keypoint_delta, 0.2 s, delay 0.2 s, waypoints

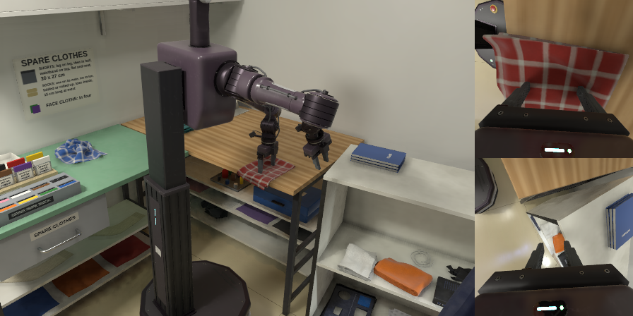R 349 690 1405, 33 91 26, 70 -42 57, 40. L 156 845 1666, 0 100 0, 62 0 79, 96. Base. Camera 1661, 1 43 90, 100 -2 0

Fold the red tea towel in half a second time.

R500500501503498502496502497 L500494500500500500500500500 B501501500
